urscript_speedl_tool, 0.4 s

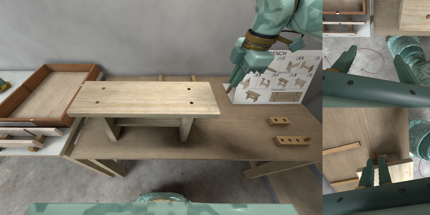R 248 266 319, 1 100 0, -1 0 -100, 10. L -404 168 213, 0 100 1, 97 0 -23, 77. Base. Head 0 52. Camera 1329, 0 79 61, 100 0 0

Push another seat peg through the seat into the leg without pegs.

speedl(in_tool([-0.214, -0.049, -0.044, 0.00, 0.00, 0.00]), a=5) # right
rq_move(255) # right
speedl(in_tool([0.000, 0.000, 0.000, 0.00, 0.00, 0.00]), a=5) # left
rq_move(77) # left
set_base([0.000, 0.000, 0.000])
set_head([0.00, 0.00])
